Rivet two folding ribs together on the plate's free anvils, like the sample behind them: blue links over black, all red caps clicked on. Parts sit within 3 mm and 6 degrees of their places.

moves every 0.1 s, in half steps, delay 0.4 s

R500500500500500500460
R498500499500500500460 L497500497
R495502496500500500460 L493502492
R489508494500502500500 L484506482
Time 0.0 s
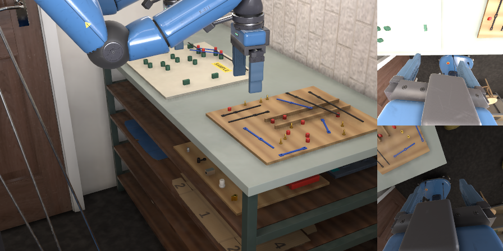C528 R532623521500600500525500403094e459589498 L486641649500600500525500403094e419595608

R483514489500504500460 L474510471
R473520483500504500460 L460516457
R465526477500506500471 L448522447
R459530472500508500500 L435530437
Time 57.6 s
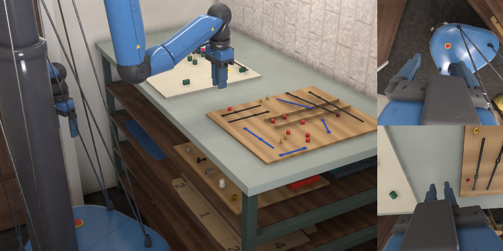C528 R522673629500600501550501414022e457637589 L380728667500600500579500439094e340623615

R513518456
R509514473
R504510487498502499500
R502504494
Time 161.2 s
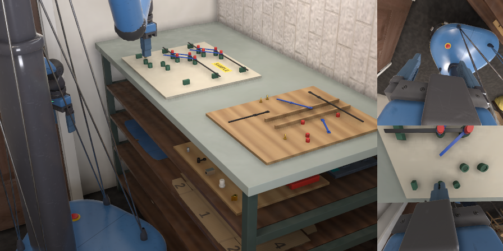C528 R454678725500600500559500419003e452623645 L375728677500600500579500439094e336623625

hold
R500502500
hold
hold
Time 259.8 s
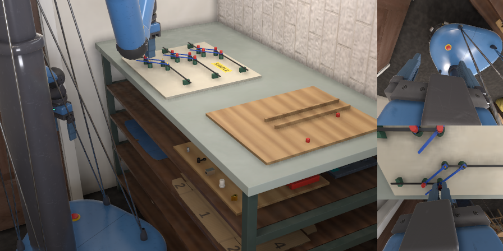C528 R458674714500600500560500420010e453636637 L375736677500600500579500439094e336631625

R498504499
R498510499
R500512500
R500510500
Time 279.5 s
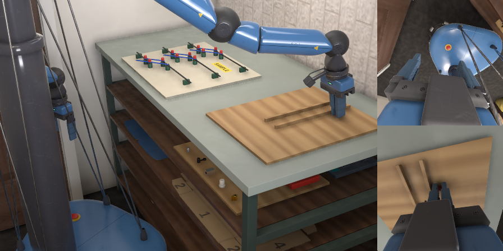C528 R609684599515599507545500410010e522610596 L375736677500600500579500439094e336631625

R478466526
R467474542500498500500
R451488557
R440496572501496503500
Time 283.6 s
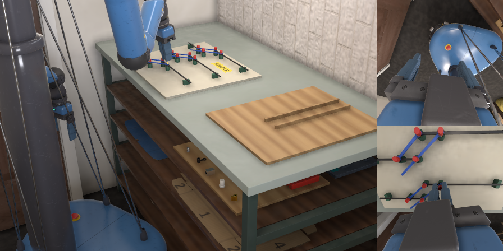C528 R475675706513599510559500419010e455640625 L375736677500600500579500439094e336631625

R500516500
R500514500
hold
hold
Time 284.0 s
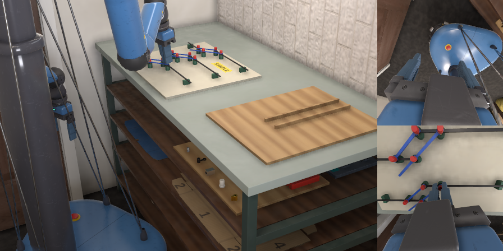C528 R476678706513599510559500419010e455640624 L375736677500600500579500439094e336631625

R500506500
R500500500498500499512
hold
hold
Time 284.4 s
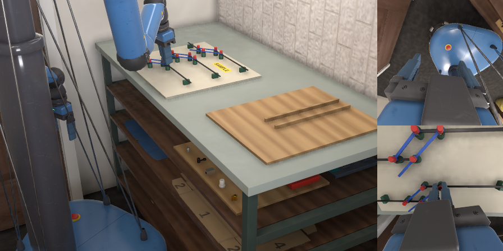C528 R476678706513599510559501419010e455640624 L375736676500600500579500439094e336631625

hold
hold
hold
hold
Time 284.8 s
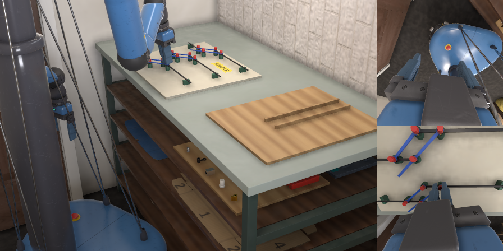C528 R476678706514599509559500419019e455640625 L375736677500600500579500439094e336632625

hold
R500492500
R501486498
R502480494502500501500
R506480487
R516482472504500499500
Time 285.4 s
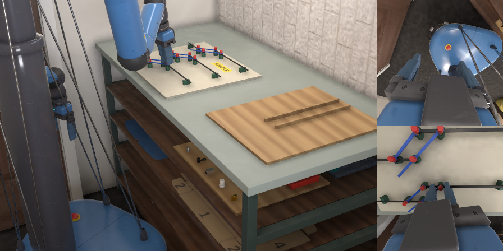C528 R476678706514599510559500419022e455640625 L375736677500600500579500439094e336631625

R524486455508500496540
R532490437508500494540
R541494423510500495540
R550494407511500493540
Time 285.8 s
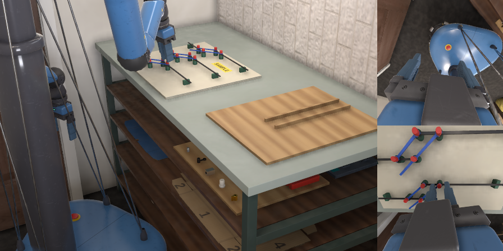C528 R477674704513599511559501419022e455641622 L375736677500600500579500439094e336631625

R556492397510500491540
R557490393510500491540
R555488394508500490540
R554486398503500491531
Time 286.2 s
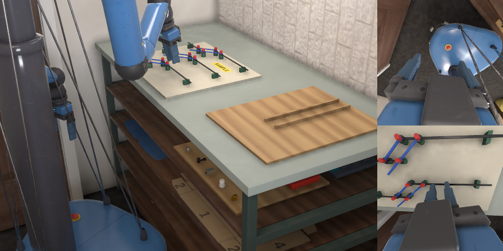C528 R485672690517597518559505420029e453645605 L375736677500600500579500439094e336631625

R549486405499502491500
R543488417498502493500
R538490433497500495500
R529490446497500495500
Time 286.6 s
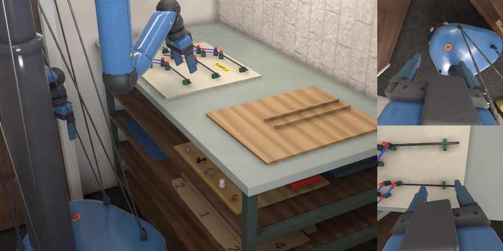C528 R497669666523594525560506420085e444644587 L375736676500600500579500439094e336631625

R520492458496500499500
R511498474488500511500
R503502486483500520500
R500500494487502514500
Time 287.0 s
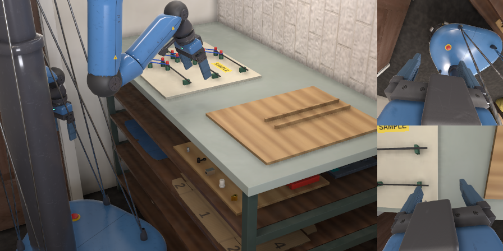C528 R506667649527593524560503420094e436643584 L375736677500600500579500439094e336631625

hold
hold
hold
hold
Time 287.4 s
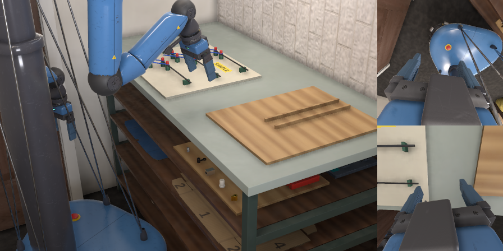C528 R507666644519597517560502420094e441644589 L375736677500600500579500439094e336631625

hold
hold
hold
hold
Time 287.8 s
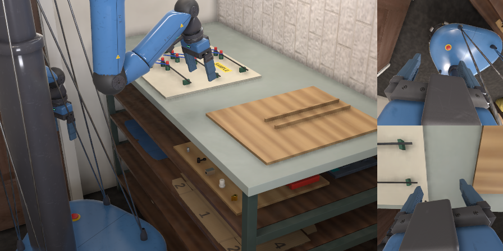C528 R507666644519597515559501419094e441644589 L375736676500600500579500439094e336631625

hold
hold
hold
hold
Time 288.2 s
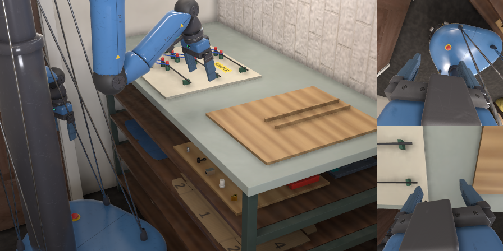C528 R507666644519597515559501419094e441644589 L375736677500600500579500439094e336631625

hold
hold
hold
hold
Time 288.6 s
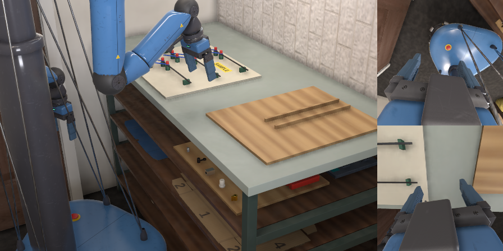C528 R507666644519597515559501419094e441644589 L375736677500600500579500439094e336631625

hold
hold
hold
hold
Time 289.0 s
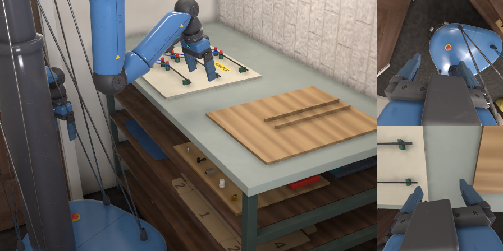C528 R507666644519597515559501419094e441644589 L375736677500600500579500439094e336631625

done
